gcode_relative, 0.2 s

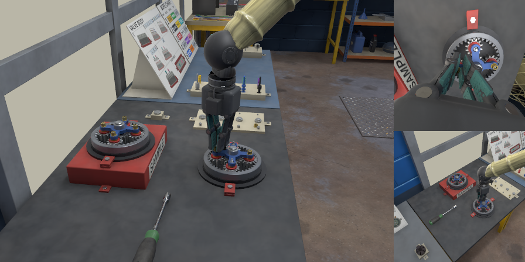R 679 -258 71, 1 0 -100, -99 15 -1, 9. Base. Camera 456 475 509, 32 -82 -47, -93 -36 0

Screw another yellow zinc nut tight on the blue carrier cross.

G91 G1 X0.3 Y-0.5 Z0.0 A0.1 B0.0 C-0.2 S24.4
